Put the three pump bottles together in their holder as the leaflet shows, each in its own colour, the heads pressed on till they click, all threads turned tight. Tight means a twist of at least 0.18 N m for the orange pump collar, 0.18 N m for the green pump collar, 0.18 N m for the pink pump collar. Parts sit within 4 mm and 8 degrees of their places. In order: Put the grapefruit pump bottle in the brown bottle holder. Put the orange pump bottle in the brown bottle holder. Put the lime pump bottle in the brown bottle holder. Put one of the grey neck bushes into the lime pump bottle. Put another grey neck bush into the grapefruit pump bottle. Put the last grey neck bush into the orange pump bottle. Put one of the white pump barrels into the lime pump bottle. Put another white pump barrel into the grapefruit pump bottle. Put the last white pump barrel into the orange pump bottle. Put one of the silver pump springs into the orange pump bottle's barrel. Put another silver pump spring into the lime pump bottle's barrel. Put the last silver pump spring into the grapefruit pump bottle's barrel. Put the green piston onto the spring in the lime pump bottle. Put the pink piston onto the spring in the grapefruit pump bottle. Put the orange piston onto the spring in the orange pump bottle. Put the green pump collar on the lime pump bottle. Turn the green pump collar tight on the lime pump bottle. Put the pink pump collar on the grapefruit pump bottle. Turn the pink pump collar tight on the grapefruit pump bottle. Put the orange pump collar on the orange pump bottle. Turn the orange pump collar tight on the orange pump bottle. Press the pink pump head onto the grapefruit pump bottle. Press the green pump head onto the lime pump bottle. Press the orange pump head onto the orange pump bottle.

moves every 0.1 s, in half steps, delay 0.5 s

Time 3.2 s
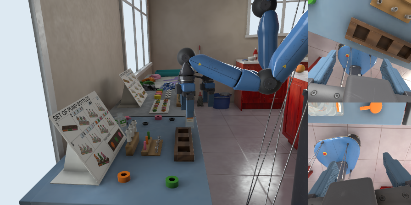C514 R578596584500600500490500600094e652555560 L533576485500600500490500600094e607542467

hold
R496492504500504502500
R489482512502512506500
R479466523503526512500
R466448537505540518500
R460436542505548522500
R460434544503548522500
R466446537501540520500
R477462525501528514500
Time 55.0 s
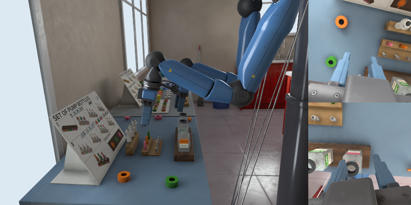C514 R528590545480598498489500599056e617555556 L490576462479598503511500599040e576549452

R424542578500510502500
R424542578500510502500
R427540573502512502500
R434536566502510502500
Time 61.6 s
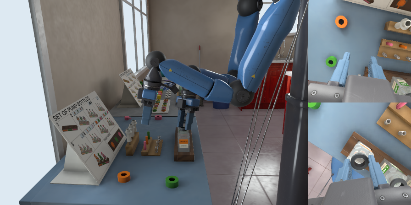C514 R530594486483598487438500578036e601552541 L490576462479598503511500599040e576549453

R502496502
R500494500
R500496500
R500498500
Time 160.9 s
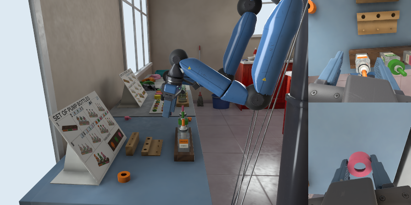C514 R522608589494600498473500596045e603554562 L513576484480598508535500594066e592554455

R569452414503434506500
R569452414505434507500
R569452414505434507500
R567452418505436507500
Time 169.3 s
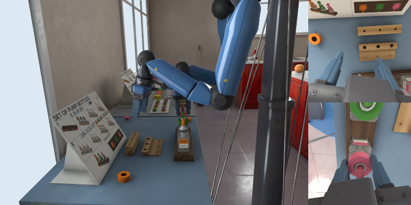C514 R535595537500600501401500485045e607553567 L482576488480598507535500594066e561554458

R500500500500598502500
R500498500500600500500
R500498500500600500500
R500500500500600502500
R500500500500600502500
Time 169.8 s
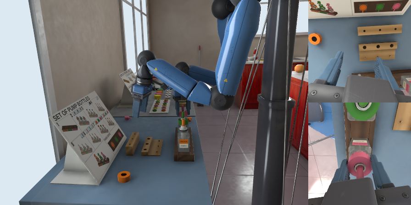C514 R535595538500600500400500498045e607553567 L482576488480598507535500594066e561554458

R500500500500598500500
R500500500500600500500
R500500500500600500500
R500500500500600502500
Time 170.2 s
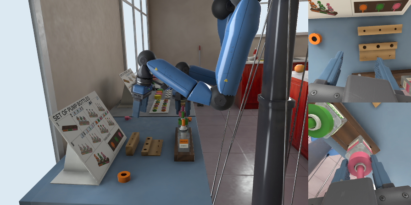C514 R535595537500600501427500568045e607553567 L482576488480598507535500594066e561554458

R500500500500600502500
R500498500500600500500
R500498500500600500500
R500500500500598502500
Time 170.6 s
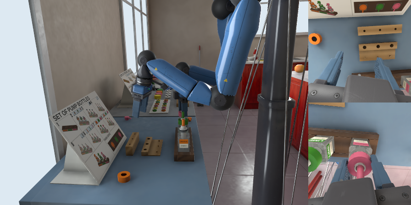C514 R535595537500600501494499600045e607553567 L482576488480598507535500594066e561554458

R500500500500598502500
R500500500500600502500
R500500500500600500500
R500500500500600502500
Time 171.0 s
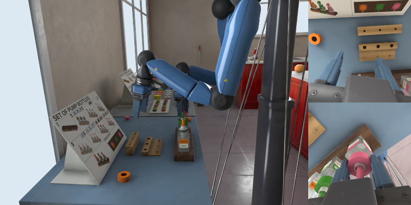C514 R535595537501600501573499569045e607553567 L482576488480598507535500594066e561554458

R500500500500602502514
R500498500500600500500
R500498500500586500500
R500500500500510500500
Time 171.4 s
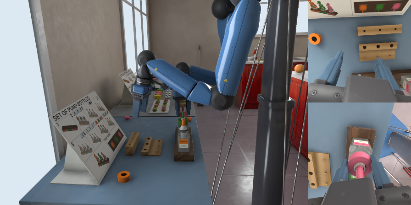C514 R535595537500600501600500500045e607553567 L482576488480598507535500594066e561554458

R500500500500432500500
R500500500500398500500
R500500500500392500500
R500500500500392500500
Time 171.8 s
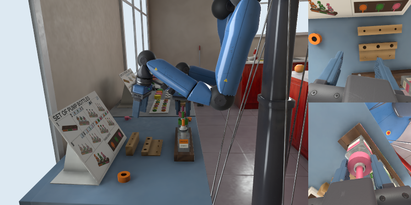C514 R535595537501600501572500431058e607553567 L482576488480598507535500594066e561554458

R500500500500392500500
R500500500500392498500
R500498500500392498500
R500498500500392500500
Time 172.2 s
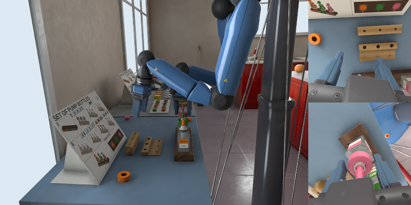C514 R535595537500600501596500473059e607553567 L482576488480598507535500594066e561554458

R502500500500390500500
R502500500500392498500
R500500500500392498500
R500500500500392500500
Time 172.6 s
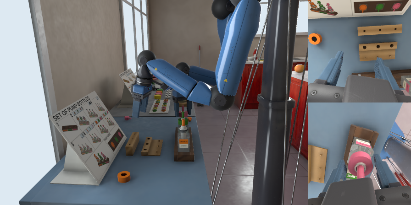C514 R535595537500600501585499553059e607553567 L482576488480598507535500594066e561554458

R500500500500392500500
R500500500500392500500
R500498500500392500500
R500498500500392500500
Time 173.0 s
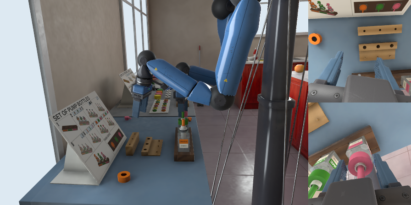C514 R535595537500600501518499598059e607553567 L482576488480598507535500594066e561554458

R500500500500392500500
R500500500502392500500
R500500500502392500473
R500500500500390498500
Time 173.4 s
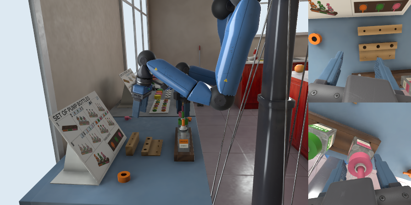C514 R535595537500600500439500579059e607553567 L482576488480598507535500594066e561554458

R500500502500400498500
R500500500500438500500
hold
hold
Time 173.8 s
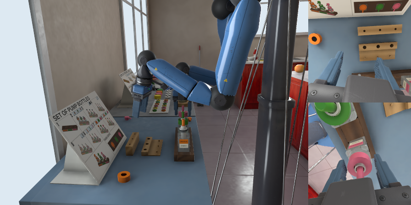C514 R535595537500600501400500508059e607553567 L482576488480598507535500594066e561554458

hold
hold
hold
R500500500500546500500
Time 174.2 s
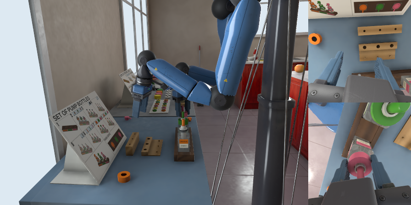C514 R535595538500600501413501451045e607553567 L482576488480598507535500594066e561554458

R500500500500592500500
R500500500500606502500
R500500500500608502500
R500500500500608500500
R500500500500610500500
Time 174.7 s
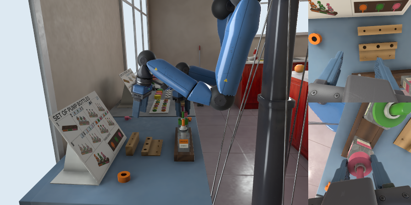C514 R535595537500600501410501456045e607553567 L482576488480598507535500594066e561554458

R500500500500610502500
R500500500500608502500
R500500500500608502500
R500500500500608502500
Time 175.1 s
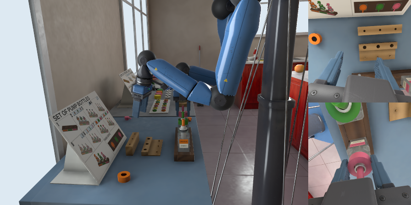C514 R535596537500600501406500535045e607553567 L482576488480598507535500594066e561554458

R500500500500608502500
R500500500500608502500
R498500500500608500500
R498500500500608500500
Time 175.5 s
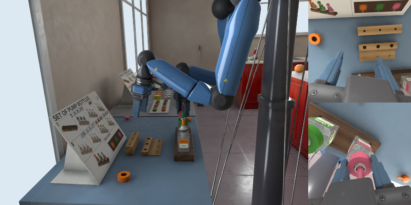C514 R535596537500600501463500593045e607553567 L482576488480598507535500594066e561554458

R500500500500608502500
R500500500500608502500
R500500500500608502500
R500500500500610502500
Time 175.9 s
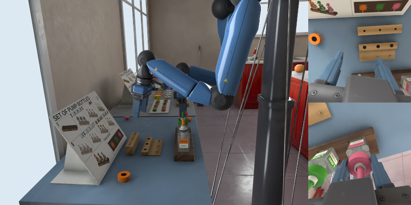C514 R535596537500600501544499590045e607553567 L482576488480598507535500594066e561554458

R500500500500608500500
R500500500500608500514
R500500500500608500500
R500500500500594502500
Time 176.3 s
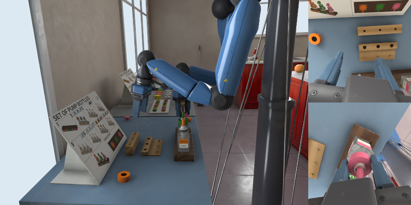C514 R535596537500600500596499528045e607553567 L482576488480598507535500594066e561554458

R500500500500516500500
R500500500500434500500
R500500500500398500500
R500500500500392500500
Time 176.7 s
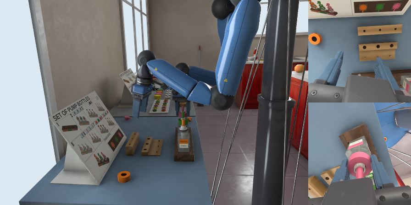C514 R535596537500600500585500447045e607553567 L482576488480598507535500594066e561554458

R500498500500392500500
R500498500500392500500
R502500500502390500500
R502500500502390498500
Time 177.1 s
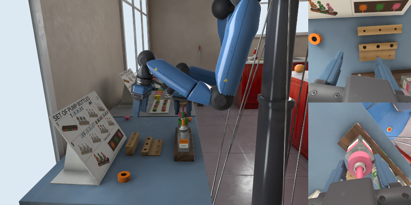C514 R535596538500600500588500453059e607553567 L482576488480598507535500594066e561554458

R500500500500392498500
R498500500500392500500
R500500500500392500500
R500500500500392498500
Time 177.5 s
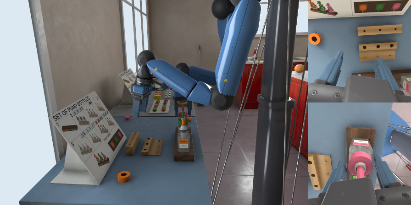C514 R535596538500600500594500534059e608553567 L482576488480598507535500594066e561554458

R500500502500392498500
R500498500500392500500
R502498500500392500500
R500500500500392500500
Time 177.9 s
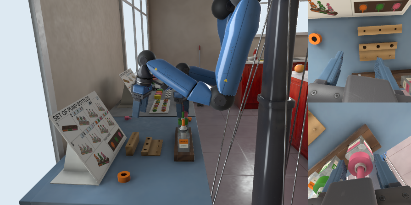C514 R535596537500600501537499593059e607553567 L482576488480598507535500594066e561554458

R500500500500392500500
R500500500500392500500
R500500500500392500500
R500500500500392500500
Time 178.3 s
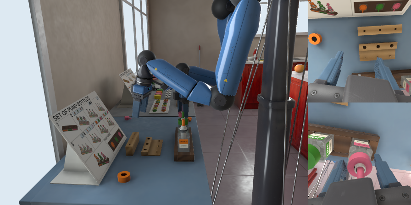C514 R535596538500600501457500590059e607553567 L482576488480598507535500594066e561554458

R500500500502392500500
R500498500502392500472
R500498500500392498500
R500500500500400498500
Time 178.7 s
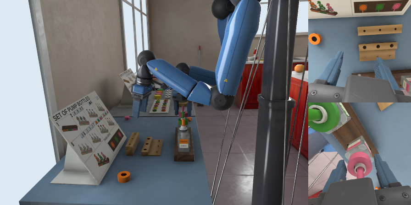C514 R535596538500600500408500538059e608553567 L482576488480598507535500594066e561554458

R502500500500438500500
R502500500
R500500500
R500500500500500500500
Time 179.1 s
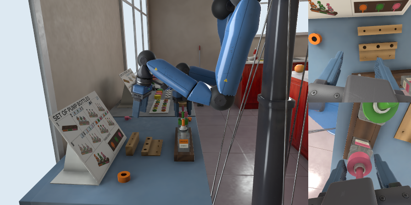C514 R535596538500600501415501448059e607553567 L482576488480598507535500594066e561554458

hold
hold
R500500500500542500500
R500500500500584500500
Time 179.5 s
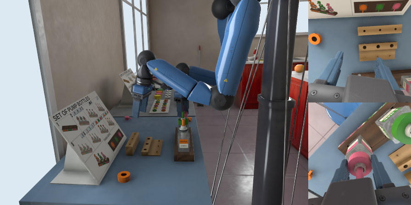C514 R535596538500600501440501420046e607553567 L482576488480598507535500594066e561554458

R500500500500596500500
R500500500500598500500
R500500500500598500500
R500500500500598502500
R500500500500598502500
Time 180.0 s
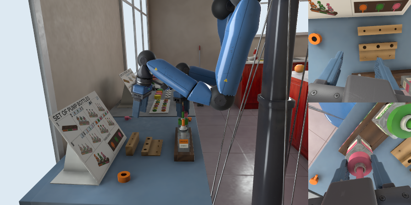C514 R535596538500600501424501435046e607553567 L482576488480598507535500594066e561554458

R500500500500596500500
R498500500500598500500
R500500500500598500500
R500500500500598502500
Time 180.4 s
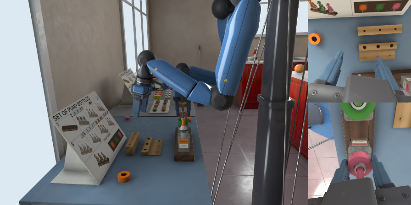C514 R535596538500600500401500515046e608553567 L482576488480598507535500594066e561554458

R500500500500598502500
R498500500500598500500
R498500500500598500500
R500500500502598502500
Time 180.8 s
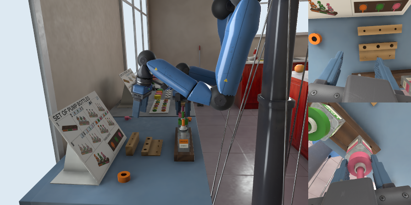C514 R535596538501600500438500578046e607553567 L482576488480598507535500594066e561554458

R500500500502598502500
R500500500500598502500
R500500500500598502500
R500500500500598500500
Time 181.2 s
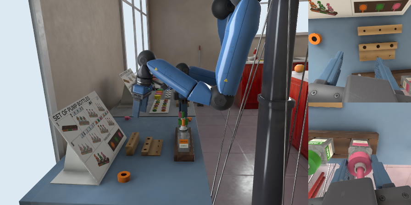C514 R535596538501600500499500600046e607553567 L482576488480598507535500594066e561554458

R500500500500592500500
R500500500500570502500
R500500500500548502500
R500500500500538500500
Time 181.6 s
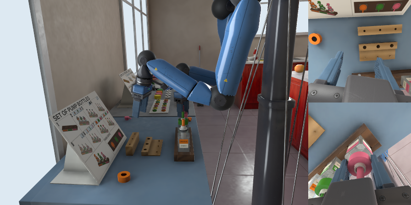C514 R535596537500600501568499573046e607553567 L482576488480598508535500594066e561554458

R500500500500534500500
R500500500500534500500
R500500500500536500500
R500500500500536500500
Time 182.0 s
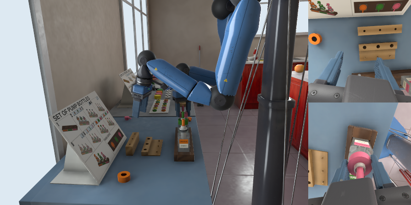C514 R535596537500600500598500518046e608553567 L482576488480598508535500594066e561554458

R500500500500534500500
R500500500500534500500
R500500500500534500500
R500500500500536500500
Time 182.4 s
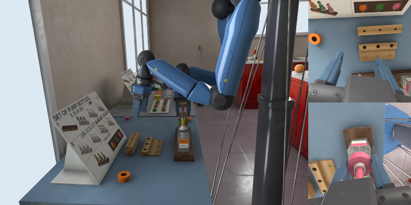C514 R535596537500600500600500494046e608553567 L482576488480598507535500594066e561554458

R500500500500536500500
R500500500500534500500
R500500500500534500500
R500500500502536500500
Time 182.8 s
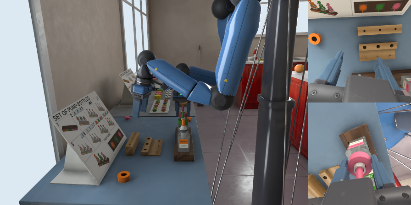C514 R535596537500600500595500467046e608553567 L482576488480598507535500594066e561554458

R500500500502536500500
R500500500500534500500
R500500500500534500500
R500500500500522500500
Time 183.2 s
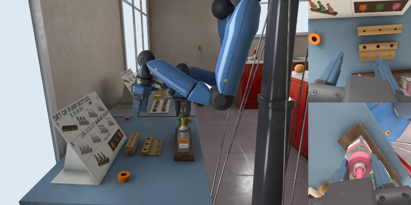C514 R535596538500600500580500440046e608553567 L482576488480598507535500594066e561554458

R500500500500498500500
hold
hold
hold
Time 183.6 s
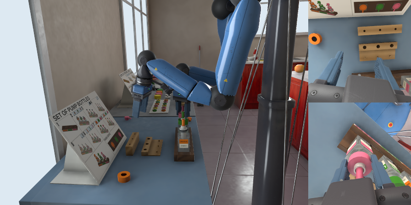C514 R535596537500600500565500424046e607553567 L482576488480598507535500594066e561554458

hold
R500500500500500500513
hold
hold
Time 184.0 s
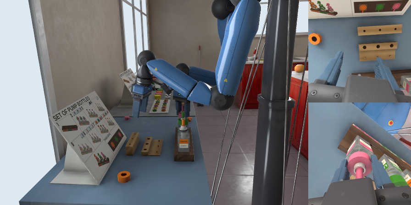C514 R535596538500600501563500422046e607553567 L482576488480598507535500594066e561554458

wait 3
R502486500498500502500 L496510487500496498500
R500468500497500507500 L491524471501490496500
R496444503495498517500 L486544450501484492500
R489426510494494525500 L478560429500478490500
R476424524499484531500 L474568417500472490500
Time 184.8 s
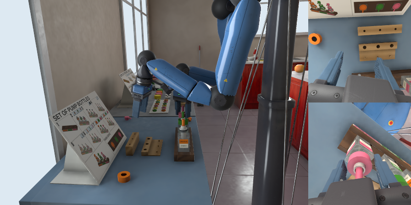C514 R535597538500600501563500422059e607553567 L482576488480598507535500594066e561554458

R458436539505476530493 L471572414498470488500
R439470557517466515500 L471574412498472488500
R425504571526458500500 L469574412498472488500
R416526577528454487500 L470572416496472488500
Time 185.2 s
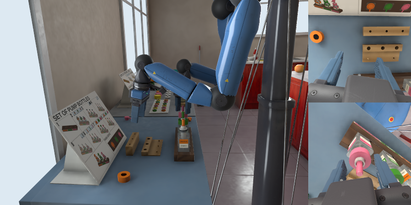C514 R535589538493600498563503423059e610553568 L480581481484598507528498596066e561554457

R414538579527454481500 L473566423496474490500
R414542581524454484500 L480548442497480494500
R416542581521452490500 L488528464495488497500
R418540583520450497500 L495512483498494498500
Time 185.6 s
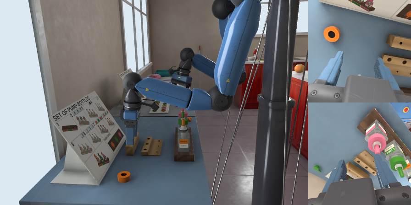C514 R524577548476597500577519440054e607554563 L474599460493600504504497600066e555553453

R418540583518450501500 L501502496
R416540581521450503500
R416542581523450502500
R414542581523452502500
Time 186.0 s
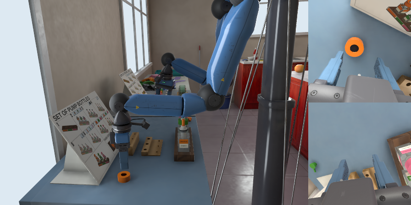C514 R505585566485598511595517474052e587555560 L468612445500600501487499599066e548550450

R414542579522452500500
R414542579522452500500
R416540581524452500500
R420538578524454500500
